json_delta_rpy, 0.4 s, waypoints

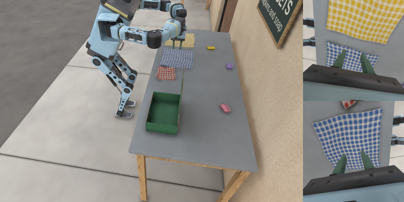R 534 -85 114, 0 0 -100, -100 1 0, 44. L 539 88 112, 0 0 -100, 100 0 0, 44. Base. Camera 553 -1557 973, -11 69 -71, 99 15 0

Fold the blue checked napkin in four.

{"right": {"position": {"x": 8.7, "y": -65.7, "z": -83.8}, "rotation": {"roll": 0.1, "pitch": 0.0, "yaw": -0.5}}, "left": {"position": {"x": 10.3, "y": -76.3, "z": -82.8}, "rotation": {"roll": 0.1, "pitch": 0.1, "yaw": -0.5}}, "base": {"forward": 0.0, "left": 0.6, "turn_left": 0.0}}
